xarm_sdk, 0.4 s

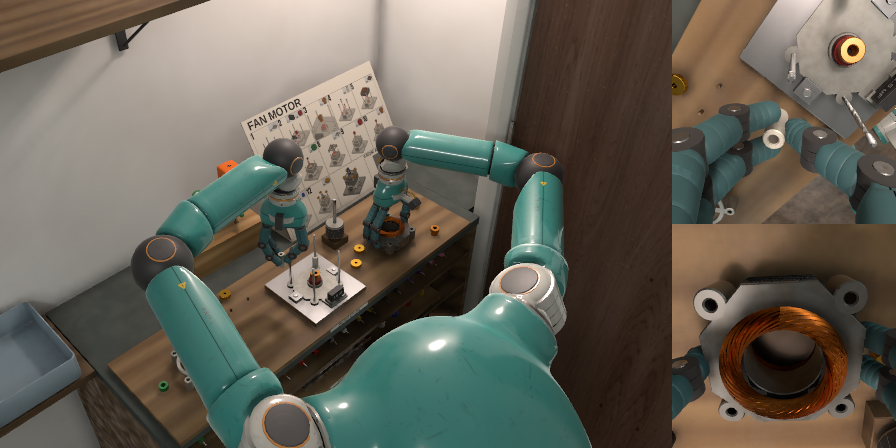R 544 -311 48, 0 -1 -100, -18 98 -1, 85, tips 0 -52 145, 12 51 147, -12 51 147. L 515 -20 139, 3 5 -100, -69 -73 -5, 0, tips 0 8 146, 12 -10 147, -12 -9 146. Base. Camera -371 440 1046, 64 -42 -64, -56 -83 -1
right.set_servo_cartesian([544.3, -310.5, 47.6, -179.6, -0.2, -169.7])
right.set_gripper_position(574)
right.move_thumb(0.0, -51.6, 145.5)
right.move_index(11.5, 50.6, 146.6)
right.move_middle(-11.5, 50.5, 146.5)
left.set_servo_cartesian([514.6, -19.7, 138.8, -177.1, 0.6, -43.3])
left.set_gripper_position(2)
left.move_thumb(0.0, 7.9, 145.6)
left.move_index(11.5, -10.2, 146.6)
left.move_middle(-11.5, -8.8, 146.4)
base.move(0.0, 0.0, 0.0)

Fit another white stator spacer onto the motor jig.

right.set_servo_cartesian([544.3, -310.7, 47.4, -179.7, -0.2, -169.7])
right.set_gripper_position(473)
right.move_thumb(0.0, -10.3, 137.5)
right.move_index(11.5, 16.6, 142.6)
right.move_middle(-11.5, 16.6, 142.5)
left.set_servo_cartesian([488.1, -99.4, 171.7, -177.1, 0.6, -43.3])
left.set_gripper_position(0)
left.move_thumb(0.0, -2.1, 140.6)
left.move_index(11.5, -2.3, 143.6)
left.move_middle(-11.5, -2.0, 143.6)
